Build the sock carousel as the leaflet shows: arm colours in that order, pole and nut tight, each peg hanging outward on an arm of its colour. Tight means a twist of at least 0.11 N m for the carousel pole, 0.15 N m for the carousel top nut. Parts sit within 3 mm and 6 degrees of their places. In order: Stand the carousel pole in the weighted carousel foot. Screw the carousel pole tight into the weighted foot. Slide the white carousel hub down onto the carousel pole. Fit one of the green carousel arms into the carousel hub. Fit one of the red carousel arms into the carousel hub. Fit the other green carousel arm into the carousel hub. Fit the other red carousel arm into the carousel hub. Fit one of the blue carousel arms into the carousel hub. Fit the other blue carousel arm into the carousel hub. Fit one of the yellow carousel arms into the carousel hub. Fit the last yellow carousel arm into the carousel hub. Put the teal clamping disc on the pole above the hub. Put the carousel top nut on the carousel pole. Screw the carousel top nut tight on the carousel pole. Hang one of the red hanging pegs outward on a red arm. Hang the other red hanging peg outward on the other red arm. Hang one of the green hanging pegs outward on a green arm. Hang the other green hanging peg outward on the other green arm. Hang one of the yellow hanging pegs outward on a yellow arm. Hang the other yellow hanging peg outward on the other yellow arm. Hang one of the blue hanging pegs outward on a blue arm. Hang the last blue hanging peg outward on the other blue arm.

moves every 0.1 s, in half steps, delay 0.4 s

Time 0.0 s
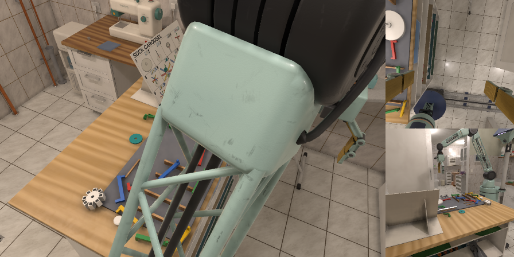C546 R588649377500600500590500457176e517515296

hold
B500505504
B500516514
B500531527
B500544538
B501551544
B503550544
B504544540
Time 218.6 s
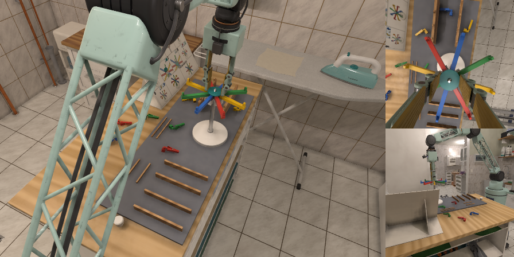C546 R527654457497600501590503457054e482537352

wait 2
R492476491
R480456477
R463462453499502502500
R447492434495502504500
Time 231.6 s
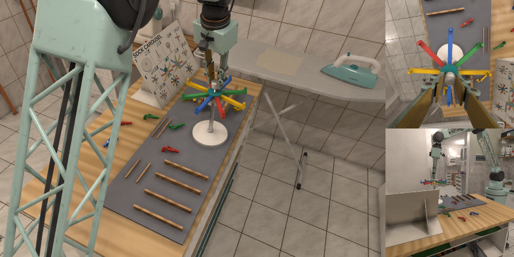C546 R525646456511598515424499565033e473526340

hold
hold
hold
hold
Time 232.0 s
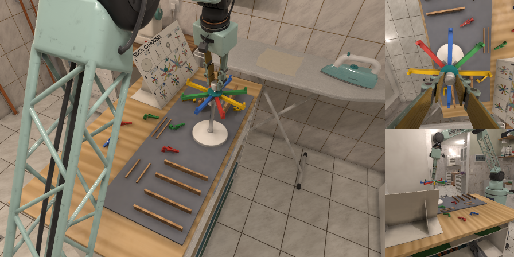C546 R525647456511598515424499565033e473526340

hold
R500494500
R500488500
R500490500
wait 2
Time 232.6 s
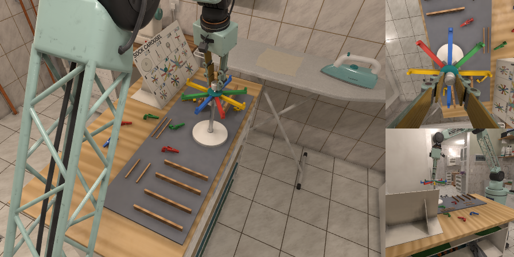C546 R525647456511598515424499565033e473526340

hold
hold
hold
R500502500
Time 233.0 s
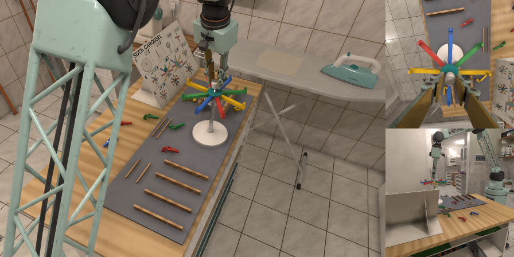C546 R525645456511598515424499565033e473526340

R500506500
R500510500
R501510498
R501510498
R500512500
R500500500
hold
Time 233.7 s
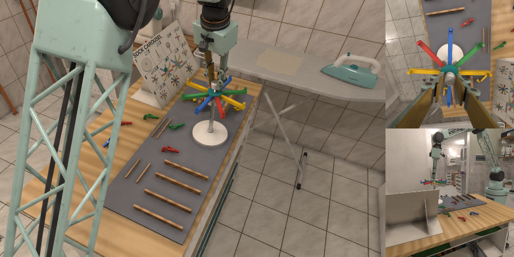C546 R525647456511598514424499565033e473526340

hold
hold
hold
hold
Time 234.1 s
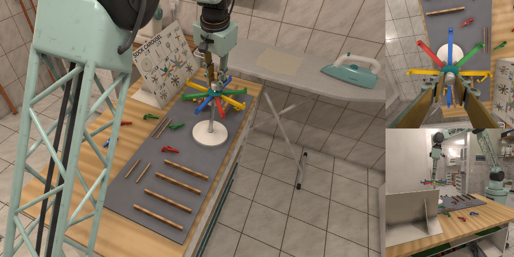C546 R525647455511598515424499565033e473526340

R500494500
R500488500
R500488500
hold
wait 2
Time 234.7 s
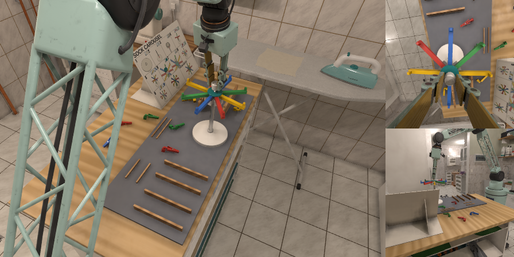C546 R525647455511598514424499565033e473526340

hold
R500502500
R500504500
R500508500
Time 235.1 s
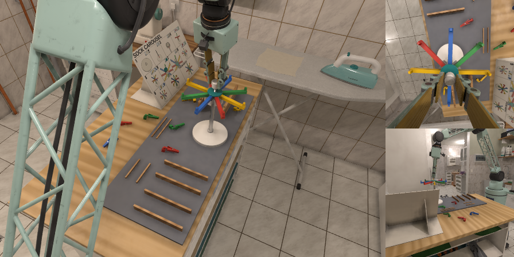C546 R525645455511598515424499565033e473526340

R500510500
R499510502
R499508502
R500512500
R500514500
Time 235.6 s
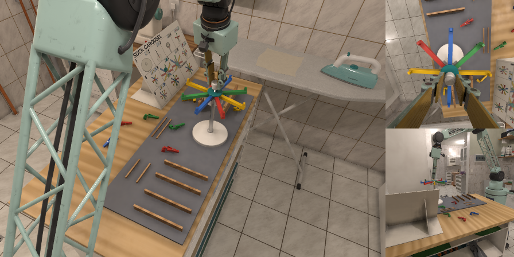C546 R525646455511598514424499565033e473526340

R500498503
hold
hold
hold
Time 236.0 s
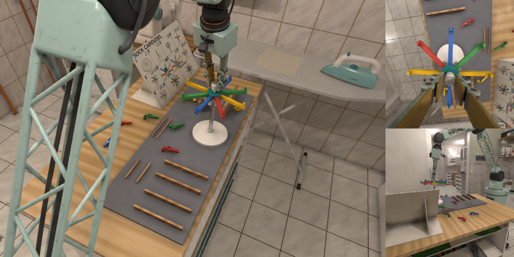C546 R525648455511598514424499565033e473526340

hold
hold
hold
R498494499
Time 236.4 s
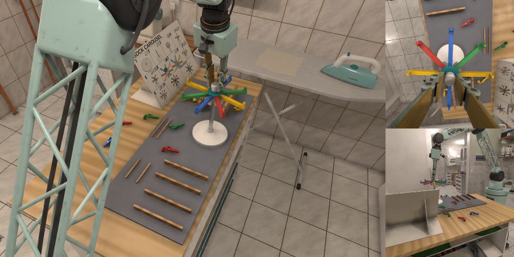C546 R525648456511598514424499565033e473527341

R498488499
R500488500
hold
hold
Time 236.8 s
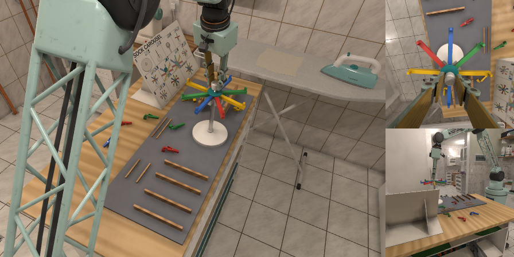C546 R525647456511598515424499565033e473526340

hold
hold
R500502500
R500504500
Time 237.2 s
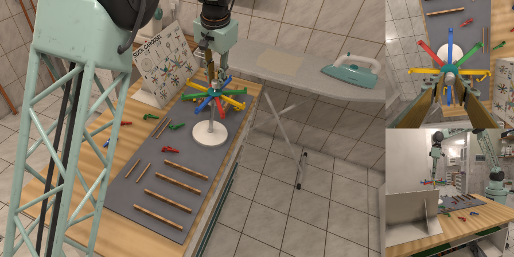C546 R525645456511598515424499565033e473526340

R500508500
R500510500
R500510500
R500510500
R500512500
R500500500
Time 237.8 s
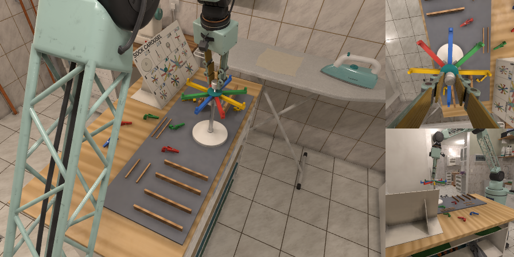C546 R525646456511598514424499565033e473526340

hold
hold
hold
hold
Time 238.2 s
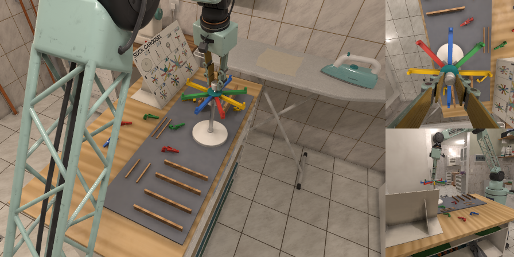C546 R525647456511598515424499565033e473526340

hold
R501494498
R501488498
R500488500
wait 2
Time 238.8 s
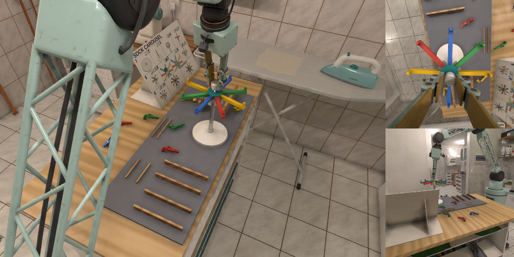C546 R525647456511598515424499565033e473526340

hold
hold
R500502500
R500504500
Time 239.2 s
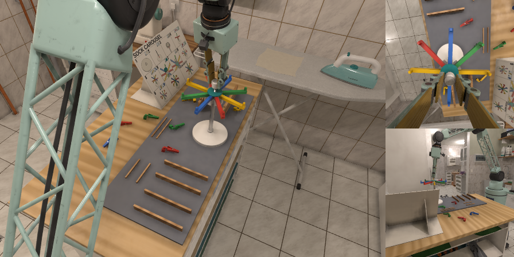C546 R525645456511598515424499565033e473526340

R500506500
R500508500
R500510500
R500510500
R500500500
hold
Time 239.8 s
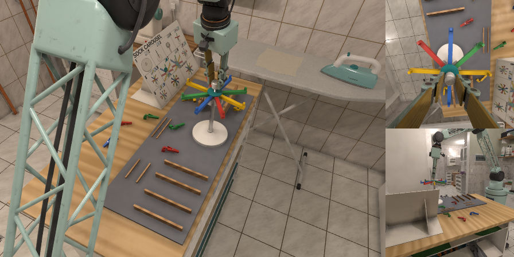C546 R525646456511598514424499565033e473526340

hold
hold
hold
hold
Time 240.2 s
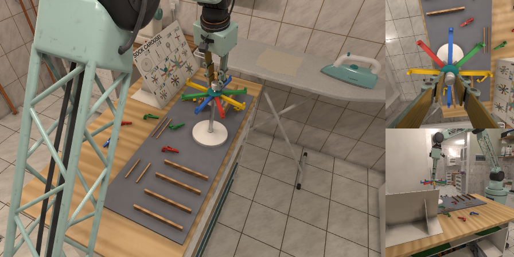C546 R525647456511598515424499565033e473526340

R498492499
R498486499
hold
R502498501
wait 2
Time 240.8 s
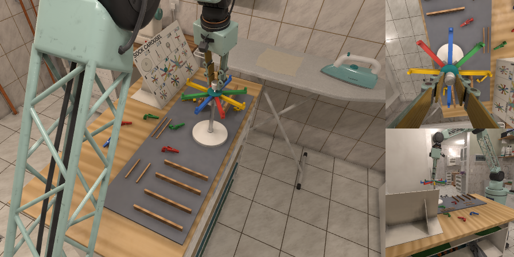C546 R525646456511598515424499565033e473526340

hold
R500502500
R500504500
R500506500
R500508500
R500510500
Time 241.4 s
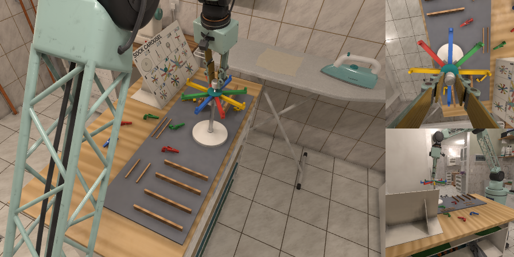C546 R525645456511598515424499565033e473526340

R500510500
R500500500
hold
hold
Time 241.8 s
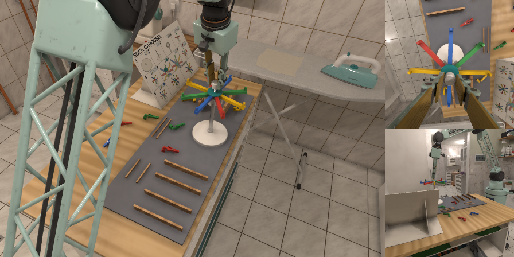C546 R525646456511598515424499565033e473526340

hold
hold
hold
R500498500
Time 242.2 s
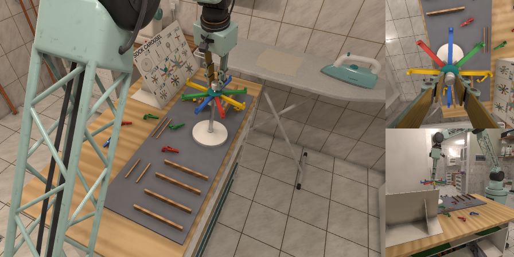C546 R525647456511598515424499565033e473526340

R500492500
R500488500
R500490500
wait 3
R500502497
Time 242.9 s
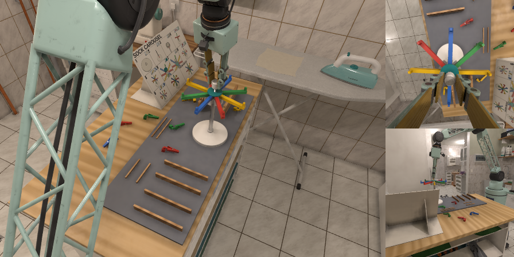C546 R525645456511598515424499565033e473526340

R500504497
R501506498
R500510500
R500510500
R500510500
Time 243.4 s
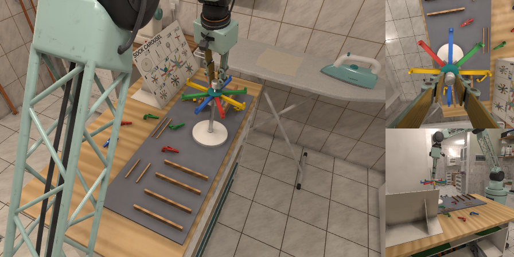C546 R525645455511598515424499565033e473526340

R500510500
R500510500
hold
hold
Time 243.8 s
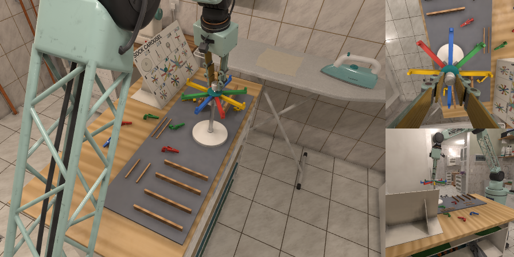C546 R526647455511598514424499565033e473526340

R500502500502500501514
R500502500502500501513
hold
hold
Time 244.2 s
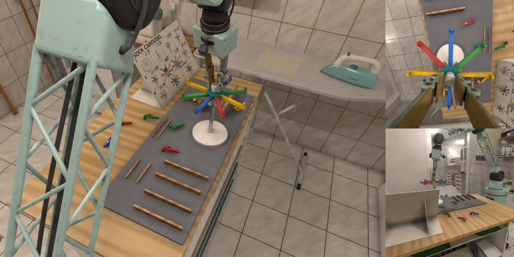C546 R525649455511598514424499565033e473526340

hold
hold
R502500501495500504500
R502502501488500509500
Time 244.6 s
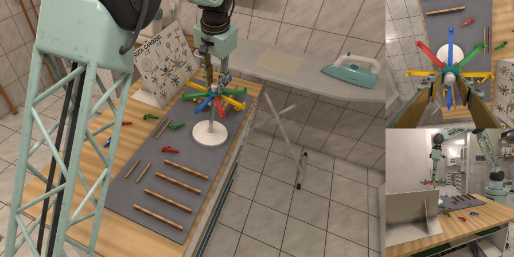C546 R525649455510598515424498565046e473526340

R502506504482500514500
R500506503479500514500
R502506501483500512500
hold
